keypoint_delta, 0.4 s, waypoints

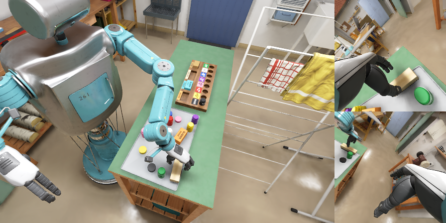R -320 490 140, 0 100 0, 81 0 -58, 96, tips 15 -12 123, 21 106 124, 4 106 125. L 79 708 276, 0 100 1, -97 0 25, 54, tips 15 -12 124, 24 -81 125, 7 -81 125. Base. Camera 797, 3 78 63, 100 -4 0

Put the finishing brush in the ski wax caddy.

R500500500 L500536502497501499505500496t500499500i500501500m500501500 B500500500
